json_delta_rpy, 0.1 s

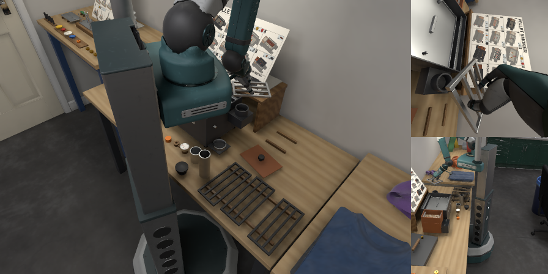R 379 213 1038, 49 -17 -86, 34 94 0, 19, tips 17 23 124, 17 71 126, 7 45 63. Base. Camera -118 -568 1658, 26 66 -70, 93 -36 1

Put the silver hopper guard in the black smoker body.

{"arm": {"position": {"x": -13.0, "y": 19.0, "z": 0.0}, "rotation": {"roll": 0.2, "pitch": 0.1, "yaw": 3.2}, "grip": 0.05}}
